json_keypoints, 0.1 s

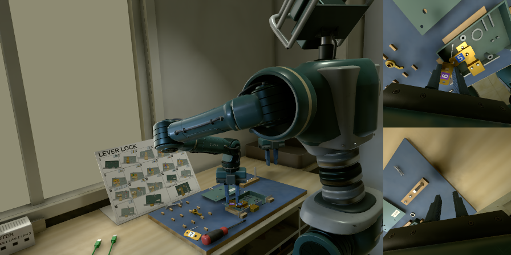R 406 -280 111, -1 0 -100, -50 -87 1, 26. L 343 67 67, 0 0 -100, -76 -65 0, 26. Base. Camera -350 806 550, 76 -62 -19, -64 -77 -7
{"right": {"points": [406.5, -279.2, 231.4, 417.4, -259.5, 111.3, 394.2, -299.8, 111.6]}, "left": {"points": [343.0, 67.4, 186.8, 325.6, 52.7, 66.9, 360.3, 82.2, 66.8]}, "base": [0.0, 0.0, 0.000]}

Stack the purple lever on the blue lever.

{"right": {"points": [406.5, -279.2, 231.5, 417.3, -259.5, 111.3, 394.1, -299.8, 111.6]}, "left": {"points": [341.3, 39.1, 186.4, 323.5, 33.1, 66.4, 359.1, 45.0, 66.4]}, "base": [-0.2, 0.2, 0.000]}
